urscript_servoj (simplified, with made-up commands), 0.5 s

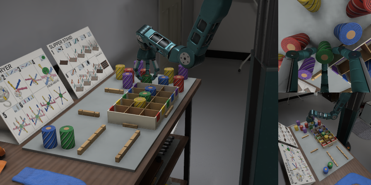R joints 41 17 92 -31 -84 -131, 371 -330 81, 0 0 -100, 6 100 0, 50, tips 0 -34 152, 28 16 152, -29 17 152. Torso joints 718. Base. Camera 341 1418 729, 4 -92 -39, -100 -3 -2
servoj([0.7208, 0.3030, 1.6113, -0.5372, -1.4599, -2.2935])
rq_move(169)
set_thumb([0.000, -0.034, 0.152])
set_index([0.028, 0.016, 0.152])
set_middle([-0.029, 0.017, 0.152])
set_torso([0.718])
set_base([0.000, 0.000, 0.0000])

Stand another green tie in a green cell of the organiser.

servoj([0.7203, 0.3121, 1.6722, -0.5346, -1.5189, -2.3285])
rq_move(202)
set_thumb([0.000, -0.025, 0.150])
set_index([0.016, 0.009, 0.148])
set_middle([-0.016, 0.009, 0.147])
set_base([0.000, 0.000, -0.0001])
